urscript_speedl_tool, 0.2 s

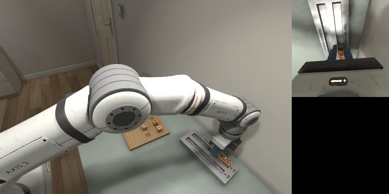R 288 528 293, 1 100 0, 82 -1 58, 23. Base. Camera 1417, 1 65 76, 100 -1 0

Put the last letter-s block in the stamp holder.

speedl(in_tool([0.102, -0.036, -0.099, 0.01, 0.00, 0.07]), a=5)
rq_move(197)
set_base([0.000, 0.000, 0.00])
